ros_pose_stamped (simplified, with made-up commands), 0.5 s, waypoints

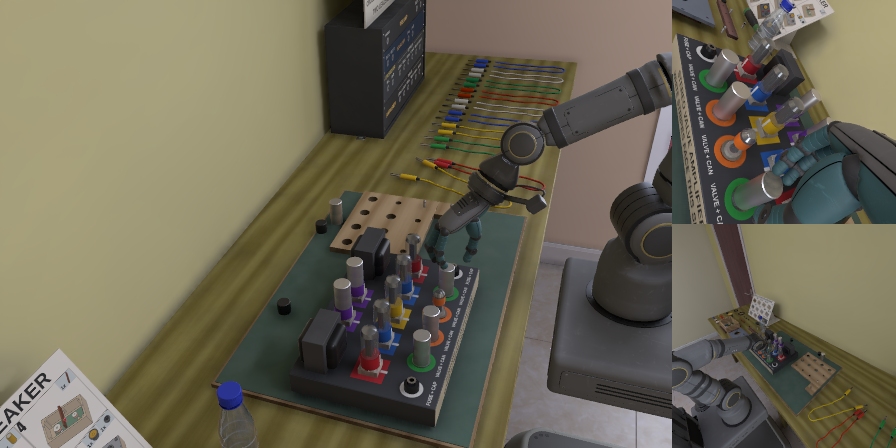R 347 120 123, 0 0 -100, 82 57 0, 29, tips 12 18 105, 18 60 105, 3 61 106. Base. Camera 194 988 781, 32 -77 -55, -94 -35 -5
pose: {position: {x: 0.3473, y: 0.1204, z: 0.1235}, orientation: {x: 0.464, y: 0.886, z: 0.001, w: 0.001}}
gripper: {position: 0.0294}
thumb: {thumb_x: 0.0122, thumb_y: 0.0182, thumb_z: 0.1046}
index: {index_x: 0.0176, index_y: 0.0597, index_z: 0.1052}
middle: {middle_x: 0.0032, middle_y: 0.0609, middle_z: 0.1058}
base: {forward: 0.0000, left: 0.0000, turn_left: 0.000}

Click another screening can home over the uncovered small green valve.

pose: {position: {x: 0.3407, y: 0.1151, z: 0.1063}, orientation: {x: 0.464, y: 0.886, z: 0.000, w: 0.000}}
gripper: {position: 0.0298}
thumb: {thumb_x: 0.0123, thumb_y: 0.0186, thumb_z: 0.1046}
index: {index_x: 0.0176, index_y: 0.0593, index_z: 0.1052}
middle: {middle_x: 0.0032, middle_y: 0.0605, middle_z: 0.1048}
base: {forward: -0.0001, left: 0.0000, turn_left: 0.000}
